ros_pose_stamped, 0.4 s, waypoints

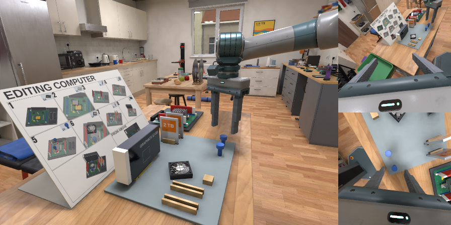R 484 -127 85, 0 0 -100, 73 -68 0, 70. L 554 482 329, 48 -62 -62, -86 -47 -19, 128. Base. Camera 552 478 337, 19 -93 -32, -98 -19 -3
right_pose: {position: {x: 0.4844, y: -0.1266, z: 0.0845}, orientation: {x: 0.918, y: 0.397, z: -0.002, w: 0.001}}
right_gripper: {position: 0.0704}
left_pose: {position: {x: 0.5540, y: 0.4818, z: 0.3289}, orientation: {x: 0.751, y: -0.494, z: 0.414, w: 0.142}}
left_gripper: {position: 0.1280}
base: {forward: 0.0000, left: 0.0000, turn_left: 0.000}

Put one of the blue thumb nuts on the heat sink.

right_pose: {position: {x: 0.4849, y: -0.1262, z: 0.0796}, orientation: {x: 0.918, y: 0.397, z: 0.001, w: -0.001}}
right_gripper: {position: 0.0424}
left_pose: {position: {x: 0.5540, y: 0.4822, z: 0.3285}, orientation: {x: 0.751, y: -0.494, z: 0.415, w: 0.142}}
